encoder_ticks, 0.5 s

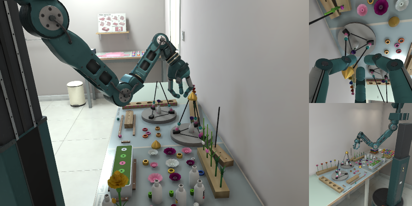R joints -51 33 102 -36 -105 -117, 434 363 275, 10 26 -96, -91 42 1, 17, tips 0 -18 152, 14 8 152, -15 8 152. Torso joints 775. Base. Camera 498 -627 620, -17 92 -36, 98 17 -3
1463,2418,3205,1642,852,722,17,0,-18,152,14,8,152,-15,8,152,775,0,0,2048

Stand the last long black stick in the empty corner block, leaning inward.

1568,2581,2987,1757,968,468,21,0,-19,153,17,9,153,-17,9,153,775,0,0,2048
